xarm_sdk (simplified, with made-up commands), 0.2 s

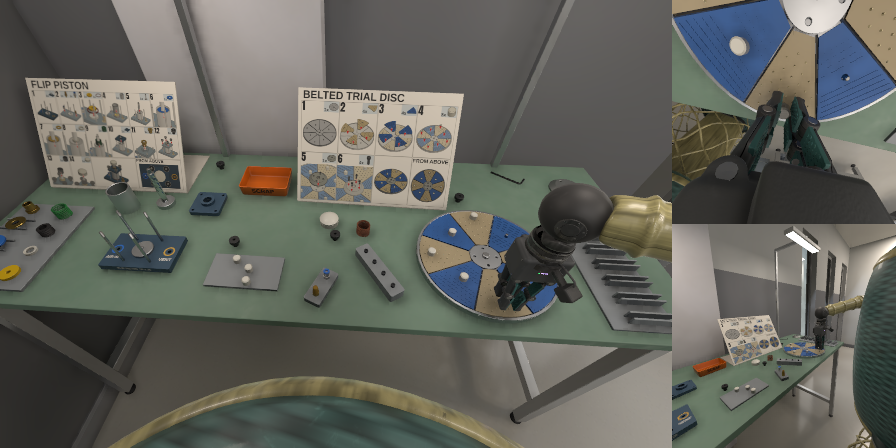R 532 -219 58, 0 0 -100, 20 -98 0, 14. Base. Head 17 47. Camera 127 22 604, 66 20 -73, 29 -96 0
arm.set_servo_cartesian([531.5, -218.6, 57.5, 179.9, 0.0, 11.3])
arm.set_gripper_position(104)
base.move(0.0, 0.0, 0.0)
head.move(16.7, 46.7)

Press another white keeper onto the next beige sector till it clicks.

arm.set_servo_cartesian([530.7, -219.4, 54.3, 179.9, 0.0, 11.3])
arm.set_gripper_position(0)
base.move(0.1, 0.0, 0.0)
head.move(16.6, 46.7)
